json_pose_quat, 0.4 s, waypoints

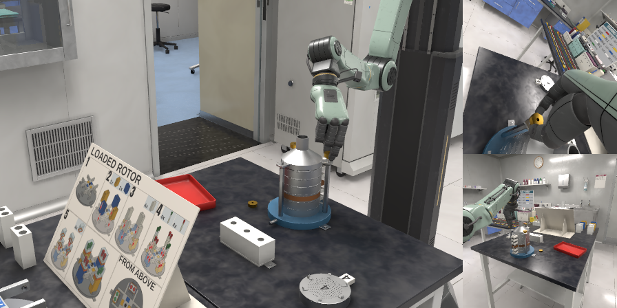R 625 95 196, 7 -7 -100, 70 72 0, 8, tips 19 38 148, 22 76 150, 8 54 76, -13 51 68. Base. Camera 1818 794 749, -70 -60 -38, -65 76 0
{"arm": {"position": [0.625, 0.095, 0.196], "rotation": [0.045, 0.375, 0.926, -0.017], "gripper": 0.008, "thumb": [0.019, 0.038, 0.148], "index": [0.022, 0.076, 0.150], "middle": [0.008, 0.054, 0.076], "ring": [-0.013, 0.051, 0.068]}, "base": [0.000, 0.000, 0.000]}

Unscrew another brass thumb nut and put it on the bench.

{"arm": {"position": [0.624, 0.105, 0.222], "rotation": [0.040, 0.382, 0.923, -0.016], "gripper": 0.000, "thumb": [0.022, 0.056, 0.142], "index": [0.024, 0.057, 0.144], "middle": [0.008, 0.053, 0.076], "ring": [-0.013, 0.050, 0.068]}}
